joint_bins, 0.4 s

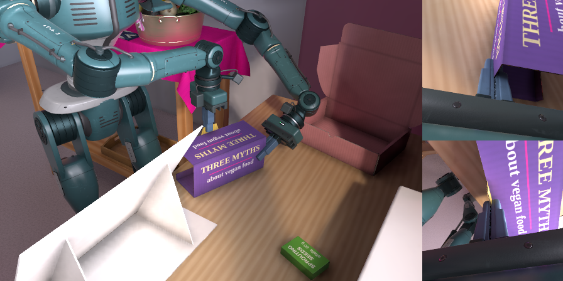R joints 72 -9 -97 81 -107 84 12, 342 140 131, 0 0 -100, 99 -16 0, 0. L joints 51 44 -83 53 141 -72 63, 460 228 51, -14 -83 -53, -99 16 0, 1. Torso joints 476. Base. Camera 1010 -497 674, -61 59 -54, 69 72 0

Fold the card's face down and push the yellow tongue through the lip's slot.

113 125 115 101 119 109 112 0 128 128 128 128 128 128 128 0 128 128 128 128
